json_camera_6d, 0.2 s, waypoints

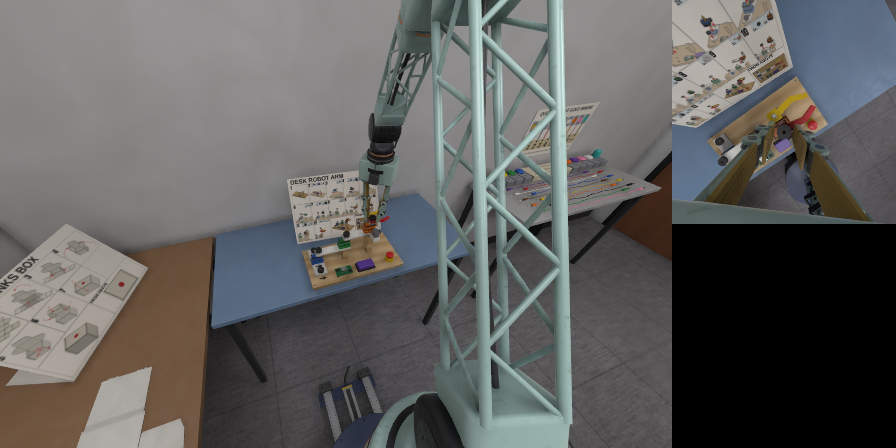R 147 -39 955, 0 75 66, 91 28 -32, 36. Base. Camera 826, 0 -75 -66
{"arm": {"position": [0.147, -0.039, 0.955], "rotation": [0.420, -0.600, 0.681, 0.908, 0.276, -0.316], "gripper": 0.036}, "base": [0.000, 0.000, 0.000]}

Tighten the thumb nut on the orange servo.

{"arm": {"position": [0.147, -0.039, 0.956], "rotation": [0.148, -0.653, 0.743, 0.989, 0.098, -0.111], "gripper": 0.000}, "base": [0.000, 0.000, 0.000]}
